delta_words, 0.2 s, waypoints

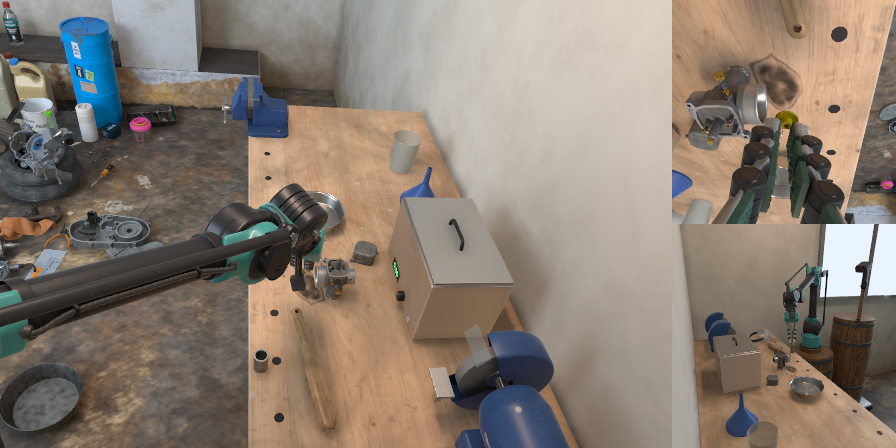R 31 755 718, 9 89 44, -98 1 19, 8. Camera 903, 9 66 74, 99 -13 0

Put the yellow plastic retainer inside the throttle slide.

R left 21 down 9 near 51 tipaway 0 close 2
